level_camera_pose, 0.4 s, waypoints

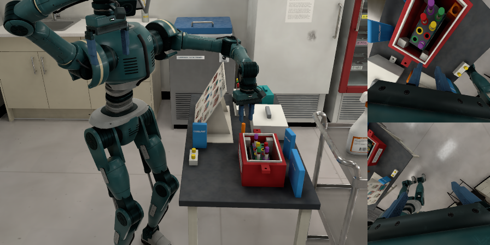R -221 309 1035, 0 100 0, -62 0 -78, 110. L 243 678 1340, 0 100 0, -96 0 -29, 32. Base. Camera 880, -1 46 89, 100 2 0
R445577509500600500438500422110 L561669585500600500404500471032 B500500500

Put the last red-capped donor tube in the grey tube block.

L558659621500600500405500468032
